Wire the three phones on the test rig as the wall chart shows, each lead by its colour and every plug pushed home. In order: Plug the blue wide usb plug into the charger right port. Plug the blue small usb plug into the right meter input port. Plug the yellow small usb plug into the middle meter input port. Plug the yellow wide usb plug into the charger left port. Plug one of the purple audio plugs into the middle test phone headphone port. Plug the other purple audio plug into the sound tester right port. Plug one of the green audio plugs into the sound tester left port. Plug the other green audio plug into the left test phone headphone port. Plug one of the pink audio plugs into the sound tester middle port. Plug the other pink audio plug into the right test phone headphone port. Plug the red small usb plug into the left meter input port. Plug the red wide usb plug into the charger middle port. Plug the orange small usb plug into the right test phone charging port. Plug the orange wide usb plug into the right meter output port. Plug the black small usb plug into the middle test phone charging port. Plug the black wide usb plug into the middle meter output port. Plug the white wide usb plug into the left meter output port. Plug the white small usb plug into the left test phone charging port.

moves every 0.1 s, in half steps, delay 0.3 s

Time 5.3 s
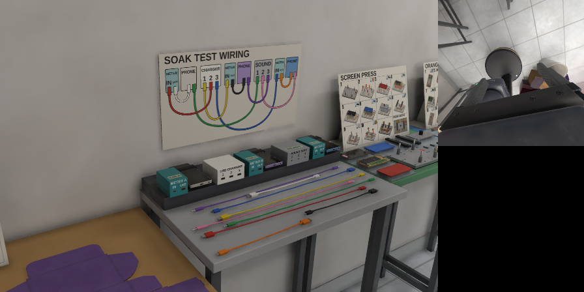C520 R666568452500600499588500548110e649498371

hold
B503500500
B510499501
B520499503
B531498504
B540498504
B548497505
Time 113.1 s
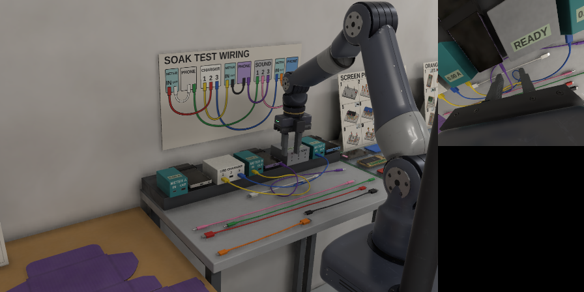C520 R559619562500600500593500536039e585513497

R573498527500568500500
R573496527501568498500
R572496529501568498500
R571498529500568500500
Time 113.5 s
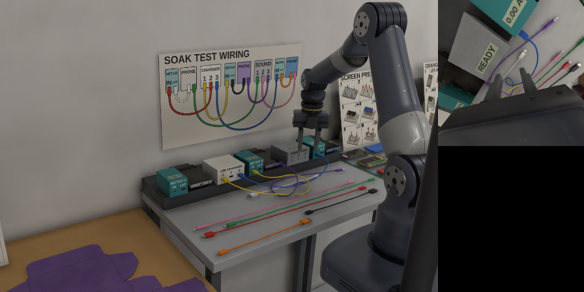C520 R575618568500600500599500485039e592513500

R571500529500566500500
R572502529500566500500
R569506526500566500500
R558522522501556498500
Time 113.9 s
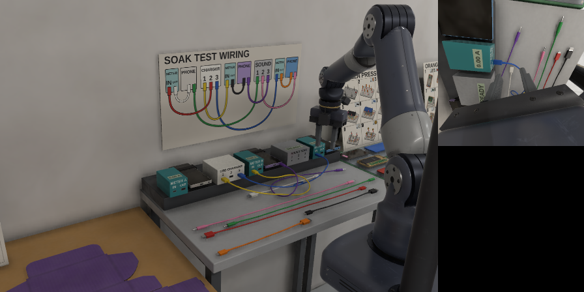C520 R591618575500600499578500437039e598515504

R543536517501540498500
R525536508500524500500
R508524503
R501514498
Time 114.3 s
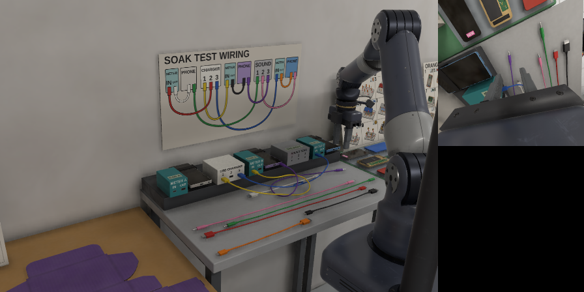C520 R605620581500600499541499409039e605518509

R501506498
hold
hold
hold
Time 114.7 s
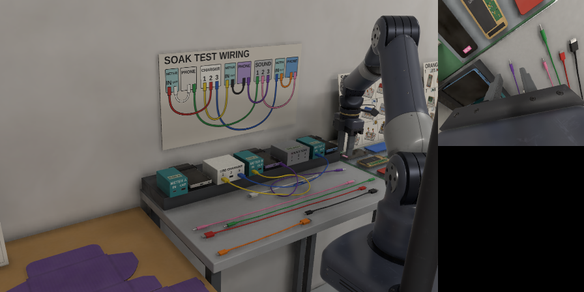C520 R608626582500600499531499405039e606521512

R492502497502502501476
R485510495
R484530492501502498500
R489548494
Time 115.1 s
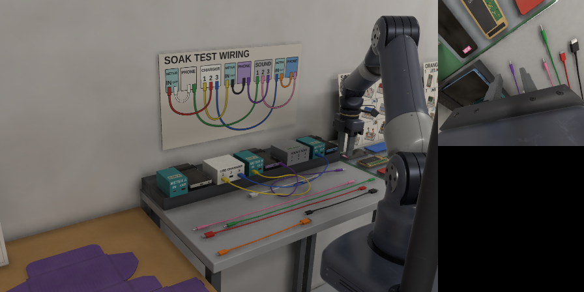C520 R608627582500600499531500405039e606521512

R494552498
R498544499
R499538497
R501530498
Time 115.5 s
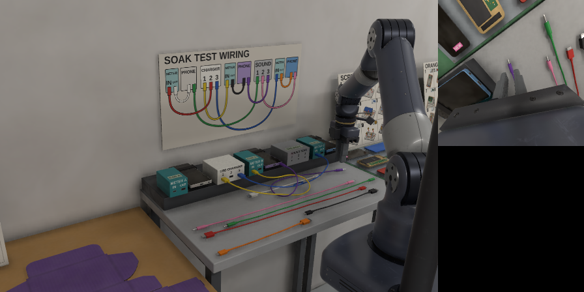C520 R605634581501600500529500404015e605523514

R501520498
R501508498500500500484
R501502498
hold
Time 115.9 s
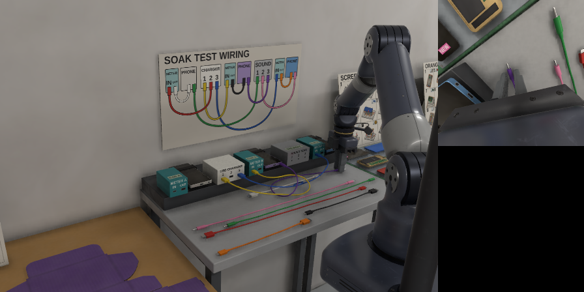C520 R605642581501600500529500404015e604527518

hold
R501498498
R501488496500496500500
R503472491500490500500
R502444482500480500500
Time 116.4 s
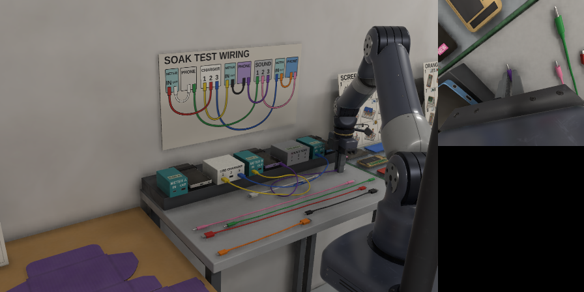C520 R605643581501600500529500404007e604528519

R499424472500466500500
R490430467500448500500
R481446468500434500500
R476464473500428500500
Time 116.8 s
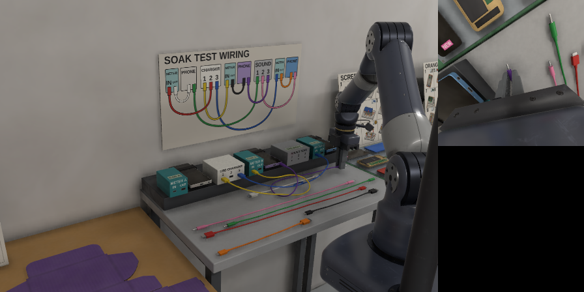C520 R606637579501600500537500407007e605524515

R472476471498428499500
R469486474498428499500
R468492476500428500500
R465496478500428500500
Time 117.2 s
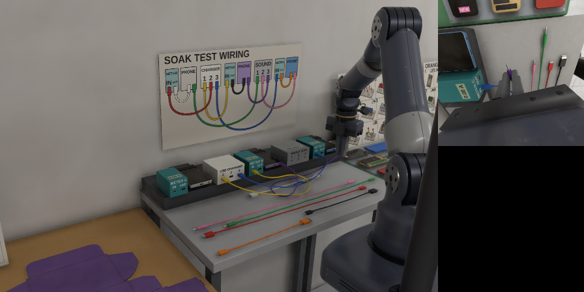C520 R602625573501600501575500434007e603516505

R466500476499428502500
R465500478499428502500
R464502481500428500500
R463506490500434500500
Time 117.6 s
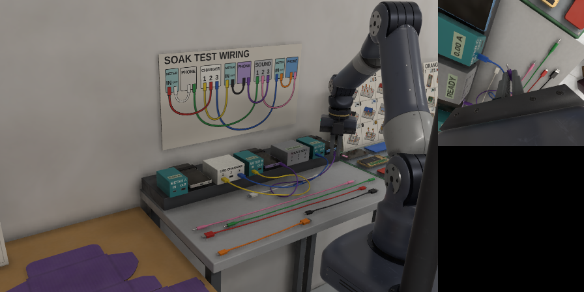C520 R595623568501600500598499483007e600513501

R463512498500442500500
R464520513500460500500
R470524526500478500500
R478520526
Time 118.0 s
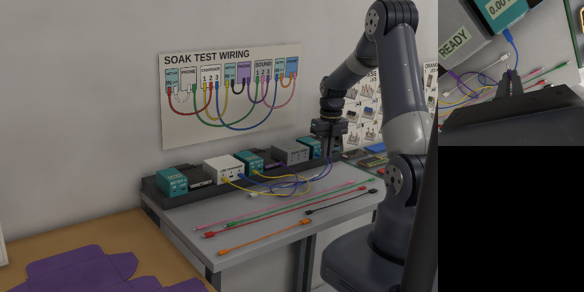C520 R587623564500600500594500535007e597512499

R487514521
R494506511
R497502503
hold
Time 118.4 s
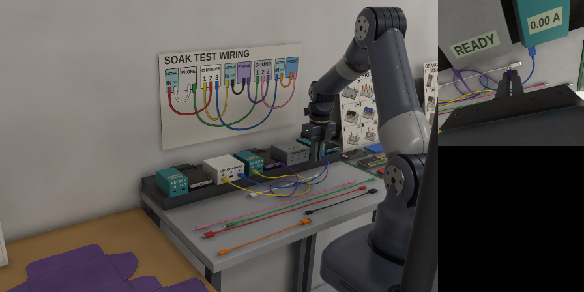C520 R580628568501600500584500554007e593516505

R500500500
hold
hold
R499498504
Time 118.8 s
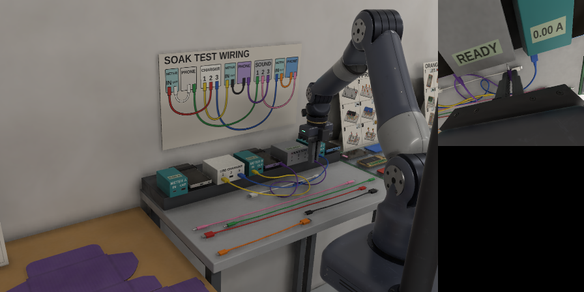C520 R579629570500600500584500554007e592518506

R494498511
R491498514
R491500514
R490500516
R490496518
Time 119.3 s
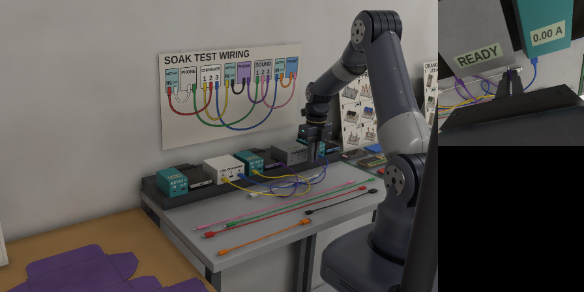C520 R578629571500600500584500554007e592518507

R490496516
R490498518
hold
hold
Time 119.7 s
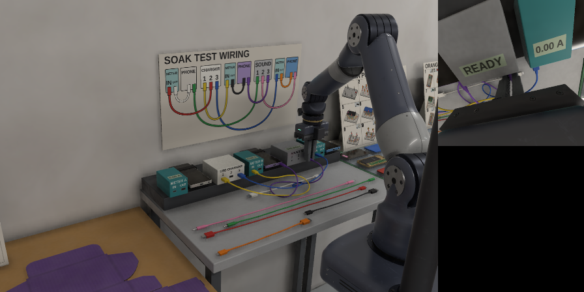C520 R576629574501600499584500554007e591520509

R497498508
R499498504
R500498500
R503498499
